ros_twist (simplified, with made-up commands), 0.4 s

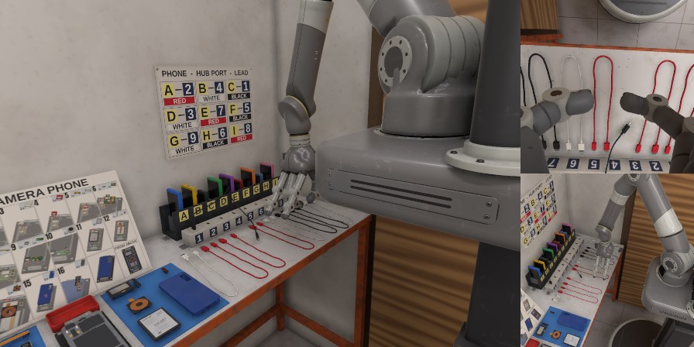R 421 -177 921, -10 0 -100, 1 100 0, 27, tips 0 -26 158, 30 125 157, 0 24 160, -30 125 157. Base. Camera -108 535 1267, 68 -68 -27, -72 -70 -4

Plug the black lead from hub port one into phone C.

twist: {linear: {x: 0.036, y: 0.013, z: -0.019}, angular: {x: 0.02, y: -0.01, z: -0.14}}
gripper: {position: 0.027}
thumb: {thumb_x: 0.000, thumb_y: 0.000, thumb_z: 0.000}
index: {index_x: 0.000, index_y: 0.000, index_z: 0.000}
middle: {middle_x: 0.000, middle_y: 0.000, middle_z: 0.000}
ring: {ring_x: 0.000, ring_y: 0.000, ring_z: 0.000}
cmd_vel: {linear: {x: 0.000, y: 0.000}, angular: {z: 0.000}}
